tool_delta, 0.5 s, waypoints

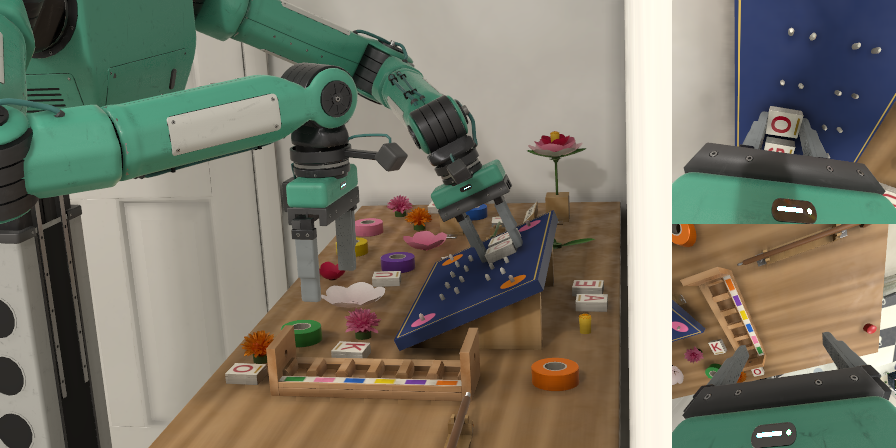R -37 381 1241, -1 100 0, -34 -1 -94, 110. L 213 478 1643, 39 91 -10, -89 41 22, 45. Base. Camera 578, -2 25 97, 100 8 0

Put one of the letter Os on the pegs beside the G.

R500500500 L500499500500500500512 B500500500
